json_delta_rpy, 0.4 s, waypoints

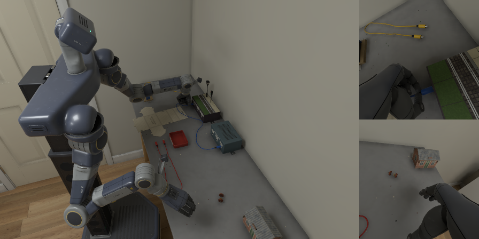R 378 -283 125, 3 27 -96, 90 -42 -9, 96, tips 15 -12 123, 21 106 124, 4 106 125, -13 107 122, -28 104 102. L 488 471 23, 26 -21 -94, 40 -87 30, 0, tips 14 -38 107, 19 -52 108, 7 -45 63, -10 -43 57, -22 -42 52. Base. Camera 355 -824 1020, 4 76 -65, 100 -7 -1

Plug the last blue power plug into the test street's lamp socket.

{"right": {"position": {"x": 1.0, "y": -0.8, "z": -0.3}, "rotation": {"roll": 0.1, "pitch": -0.4, "yaw": 0.0}, "thumb": {"thumb_x": -0.1, "thumb_y": 0.0, "thumb_z": 0.0}, "ring": {"ring_x": 0.0, "ring_y": -0.1, "ring_z": 0.0}}, "left": {"position": {"x": 15.0, "y": 0.0, "z": 2.9}, "rotation": {"roll": 0.4, "pitch": -0.3, "yaw": -0.5}, "thumb": {"thumb_x": 6.7, "thumb_y": -22.6, "thumb_z": -16.0}, "index": {"index_x": 5.2, "index_y": 20.8, "index_z": -16.8}, "middle": {"middle_x": 0.0, "middle_y": 0.7, "middle_z": -0.5}, "ring": {"ring_x": -0.1, "ring_y": -0.1, "ring_z": 0.0}, "little": {"little_x": 0.0, "little_y": 0.0, "little_z": -0.6}}, "base": {"forward": 0.1, "left": -0.1, "turn_left": 0.0}}
